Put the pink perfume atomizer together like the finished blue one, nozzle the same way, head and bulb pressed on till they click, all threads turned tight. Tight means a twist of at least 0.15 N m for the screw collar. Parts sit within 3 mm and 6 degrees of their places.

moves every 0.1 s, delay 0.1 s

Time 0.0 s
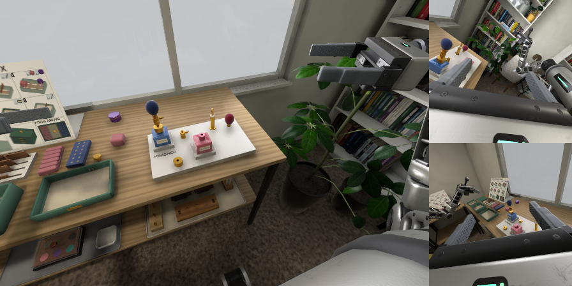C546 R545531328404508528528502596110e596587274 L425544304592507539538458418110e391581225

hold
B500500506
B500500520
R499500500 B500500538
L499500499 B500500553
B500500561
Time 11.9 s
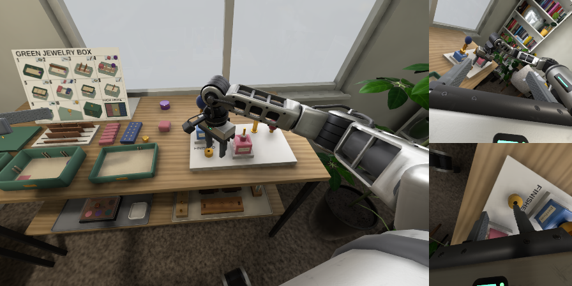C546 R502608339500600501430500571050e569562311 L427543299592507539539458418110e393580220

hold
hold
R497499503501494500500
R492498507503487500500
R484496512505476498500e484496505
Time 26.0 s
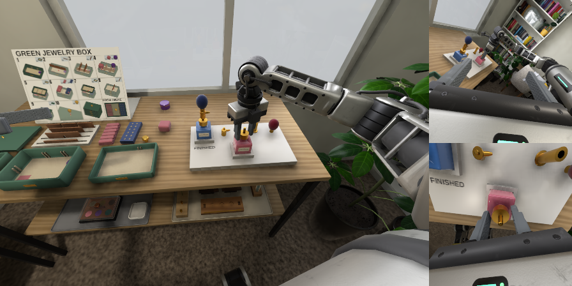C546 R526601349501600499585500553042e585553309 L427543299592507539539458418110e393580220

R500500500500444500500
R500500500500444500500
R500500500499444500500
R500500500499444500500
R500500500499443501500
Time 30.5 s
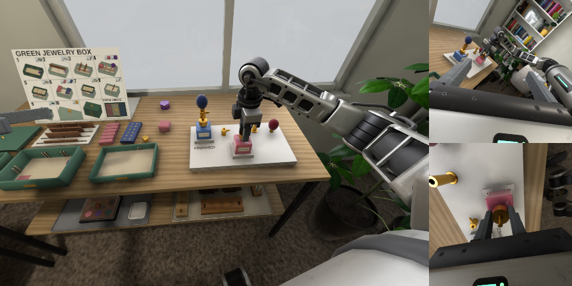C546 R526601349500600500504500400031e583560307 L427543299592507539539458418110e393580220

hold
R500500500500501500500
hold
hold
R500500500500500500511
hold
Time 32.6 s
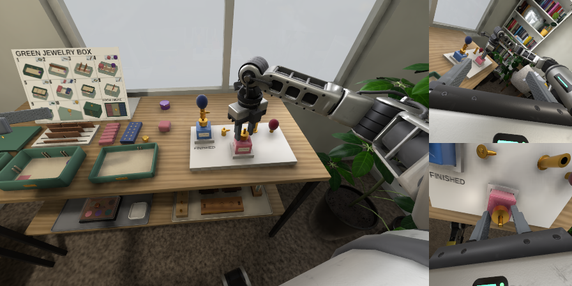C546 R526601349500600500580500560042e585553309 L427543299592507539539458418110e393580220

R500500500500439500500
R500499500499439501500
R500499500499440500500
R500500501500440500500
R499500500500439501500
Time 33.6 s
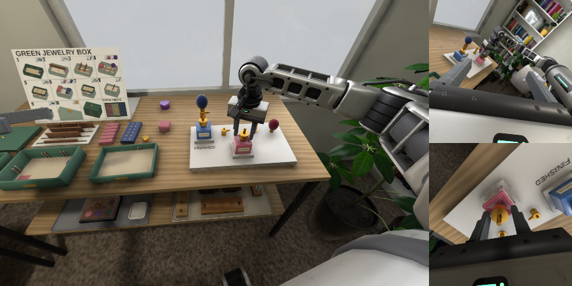C546 R526601349500600500403500525042e586548310 L427543299592507539539458418110e393580220

R500500500499439500500
R499500500500448501500
R500500500500471501500
hold
hold
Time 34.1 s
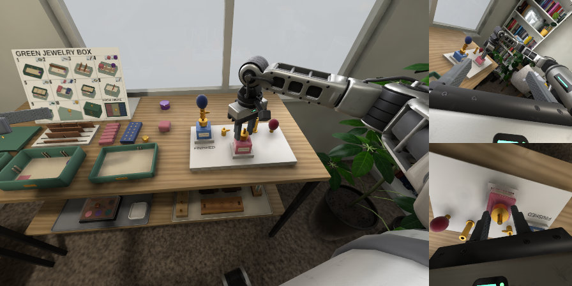C546 R526601349500600500415500447042e587547310 L427543299592507539539458418110e393580220

hold
R500500500500500499483
hold
R500500500500500500500
hold
R500500500500509500500
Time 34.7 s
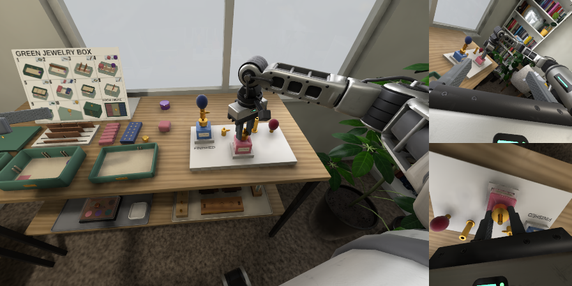C546 R526601349500600500415500447030e586547310 L427543299592507539539458418110e393580220

R500500500500530500500
R500500500500548500500
R500500500501555500500
R499500500501556499500
R499500500500556499500
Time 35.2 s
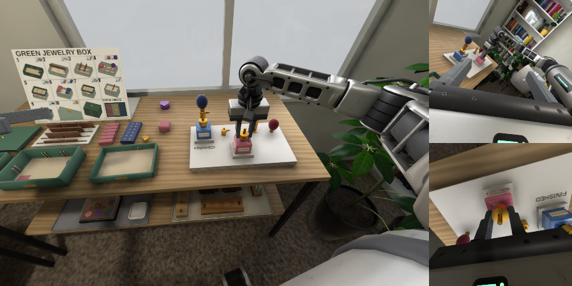C546 R526601349500600500400500503030e586548310 L427543299592507539539458418110e393580220

R500500500500556500500
R500500500501556500500
R500500500501557500500
R499500500501557500500
R499500500500556500500
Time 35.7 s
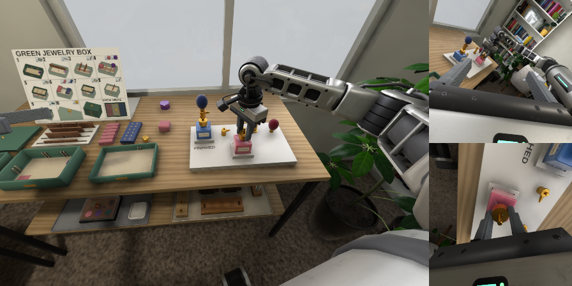C546 R526601349500600500452500588030e586550309 L427543299592507539539458418110e393580220

R499500501500556500500
R500500501500556500500
R500500500501556500500
R500500500501556499500
R500500501501557499500
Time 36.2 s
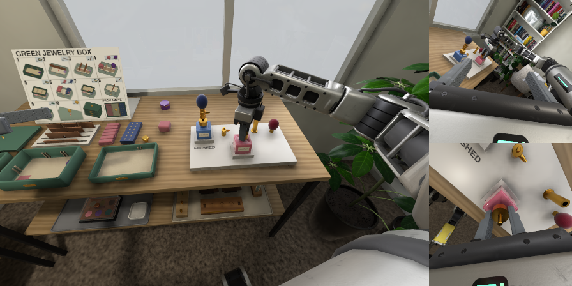C546 R526601349500600499551500586030e586552309 L427543299592507539539458418110e393580220

R500500501500557500500
R500500500501556500500
R500500500501556499500
R500500500500556499500
R500500501500556500500
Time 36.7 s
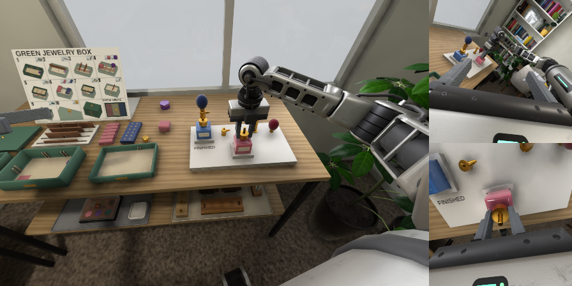C546 R526601349500600500600500500030e585555308 L427543299592507539539458418110e393580220

R500500500500557499500
R500500500501557499500
R501500500501556499500
R501500500500556500500
R501500500500556500500
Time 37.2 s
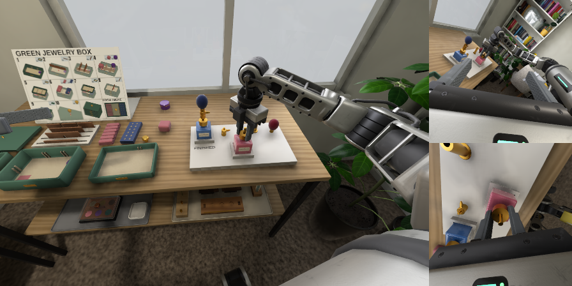C546 R526601349501600500560500420030e584559307 L427543299592507539539458418110e393580220

R500500500500548499500
R500500500500527499500
hold
hold
R501499499500500500512
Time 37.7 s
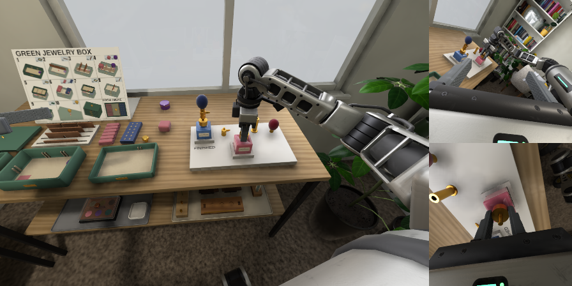C546 R526601349501600500488500401030e582561307 L427543299592507539539458418110e393580220

hold
hold
hold
R500500500500498500500
R499500500499480500500
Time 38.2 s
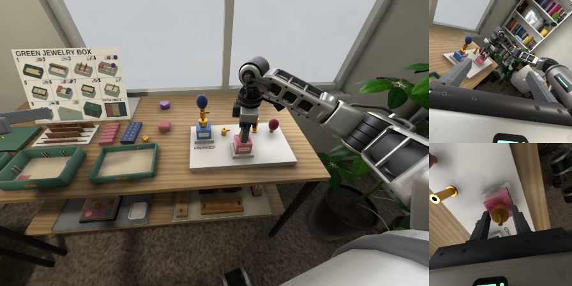C546 R526601349500600500489500401042e583561307 L427543299592507539539458418110e393580220

R500500501499458500500
R500500501500446500500
R500500500500443501500
R499500500500442501500
R500500500499442500500
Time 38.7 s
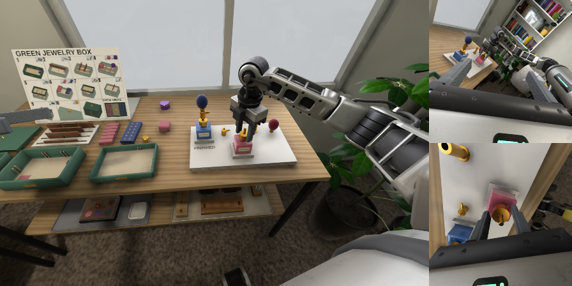C546 R526601349501600500565499424042e584558307 L427543299592507539539458418110e393580220

R500500500499442500500
R500500500500442501500
R500500500500442501500
R500500500500442500500
R500500500499442500500
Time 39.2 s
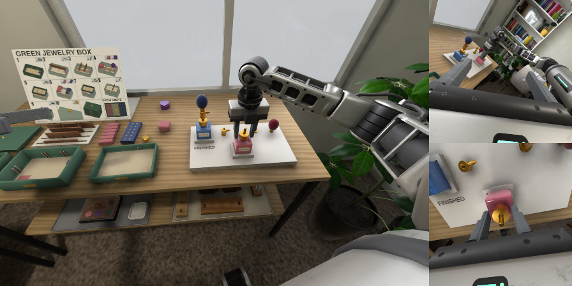C546 R526601349500600500599500510042e585555308 L427543299592507539539458418110e393580220

R500500500499442501500
R500500500500443501500
R500500500500442500500
R500499501500442500500
R499500501499442501500
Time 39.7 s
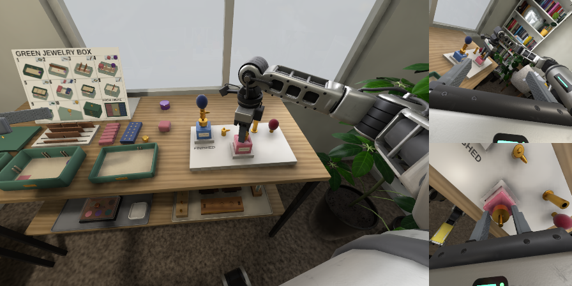C546 R526601349501600500529500596042e586552309 L427543299592507539539458418110e393580220

R500500500499442501500
R500500500500442500500
R500500500500442500500
R499500500499442500500
R500500500499443501500
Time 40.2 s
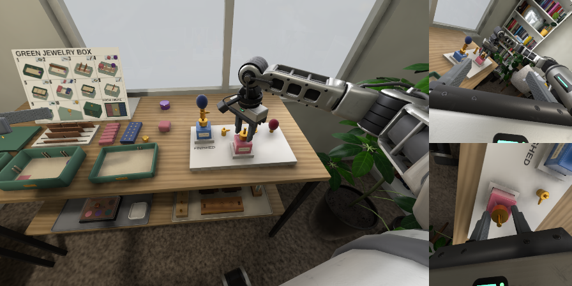C546 R526601349501600500430501572042e586549309 L427543299592507539539458418110e393580220

R500500500500444501500
R500500500500461500500
R500500500500484500500
R500500500500497500500
hold
